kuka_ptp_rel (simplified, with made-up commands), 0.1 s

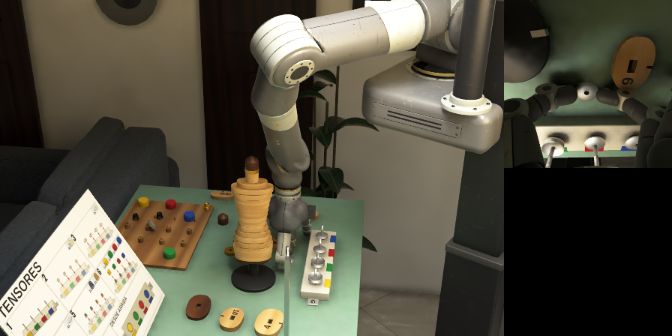R joints -73 85 -31 122 114 45 -11, 328 167 4, 0 -2 -100, 44 -90 2, 24, tips 0 -26 157, 30 117 163, 0 21 160, -30 116 164. Torso joints 971. Base. Camera -520 1336 981, 56 -69 -45, -78 -63 -1

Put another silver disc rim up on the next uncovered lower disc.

PTP_REL {A1 -0.21, A2 -0.23, A3 -0.17, A4 0.26, A5 -0.17, A6 -0.10, A7 -0.26}
GRIP(8.8)
SET_index({index_x 0.0, index_y -1.5, index_z 1.2})
SET_ring({ring_x 0.0, ring_y -1.6, ring_z 0.3})
